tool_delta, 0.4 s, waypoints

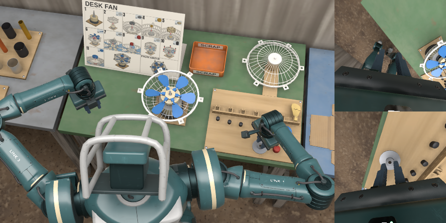R 307 1532 591, 0 100 0, -44 0 90, 18. L -314 1346 663, -1 100 1, 88 0 47, 29. Base. Camera 1574, -3 90 43, 100 4 0

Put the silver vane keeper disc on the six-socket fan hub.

R500500504500500500519 L500500500 B500500500
